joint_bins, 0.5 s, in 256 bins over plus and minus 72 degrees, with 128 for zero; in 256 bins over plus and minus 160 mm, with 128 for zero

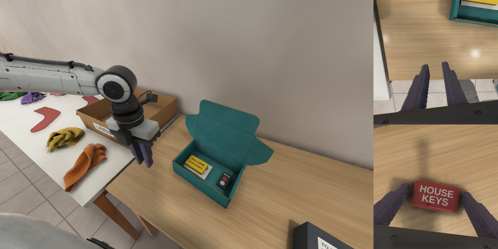R joints 90 64 -119 47 -78 42 -163, 562 -696 18, 39 -26 -88, -54 -84 0, 103. L joints 134 60 -124 130 109 -81 62, 337 249 162, 0 0 -100, 0 -100 0, 25. Torso joints 309. Base. Camera 151 31 511, 74 28 -61, 36 -93 0

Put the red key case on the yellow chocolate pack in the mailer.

128 128 128 128 128 128 128 161 128 128 128 128 128 128 128 49 128 128 128 128
